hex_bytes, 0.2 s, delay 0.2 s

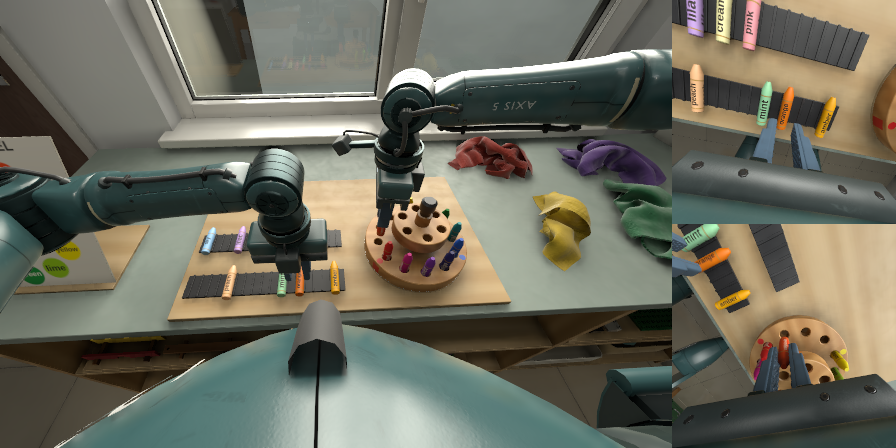R 89 344 321, -1 100 0, 11 0 99, 14. L -69 396 232, 0 100 3, 100 0 6, 21. Base. Head -3 49. Camera 467, 0 75 66, 100 0 0

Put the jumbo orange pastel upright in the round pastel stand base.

800800800800800800EB08008027FB8007F37FFCDF800800800800800
